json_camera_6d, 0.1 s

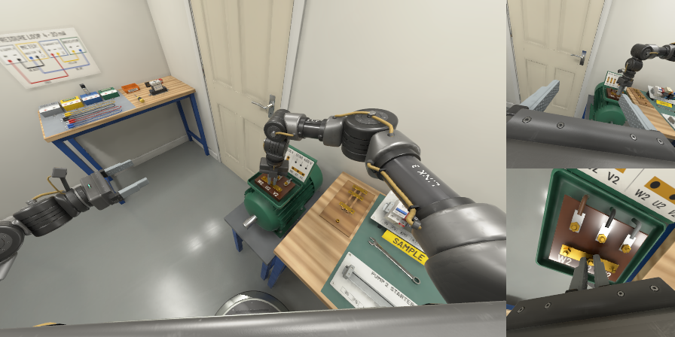R 83 58 741, 0 68 73, 99 12 -11, 12. L -366 13 526, 68 -49 55, 74 47 -49, 110. Camera 659, 0 -68 -74
{"right": {"position": [0.083, 0.058, 0.741], "rotation": [0.159, -0.723, 0.672, 0.987, 0.117, -0.108], "gripper": 0.012}, "left": {"position": [-0.366, 0.013, 0.526], "rotation": [0.014, -0.734, -0.679, 0.738, 0.466, -0.489], "gripper": 0.110}}

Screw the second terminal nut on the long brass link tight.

{"right": {"position": [0.083, 0.057, 0.742], "rotation": [0.153, -0.724, 0.672, 0.988, 0.112, -0.103], "gripper": 0.027}, "left": {"position": [-0.366, 0.013, 0.526], "rotation": [0.014, -0.734, -0.679, 0.739, 0.465, -0.488], "gripper": 0.110}}
